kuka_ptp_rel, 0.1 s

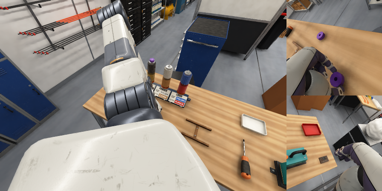R joints 99 32 -66 92 -113 98 -127, 610 -134 455, 0 0 -100, 100 0 0, 96, tips 15 -12 123, 21 106 124, 4 106 125, -13 107 122, -28 104 102. L joints 13 106 -82 115 -8 26 37, 186 422 17, 0 0 -100, -34 94 0, 18, tips 15 -24 125, 15 -70 125, 7 -43 74, -10 -40 66, -22 -39 60. Torso joints 821. Base. Head 79 49. Camera 65 76 649, 13 64 -76, 98 -20 0

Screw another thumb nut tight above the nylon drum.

L: GRIP(0.0)
L: SET_thumb({thumb_x 0.1, thumb_y -2.6, thumb_z 0.0})
L: SET_index({index_x 0.1, index_y 1.7, index_z 0.0})
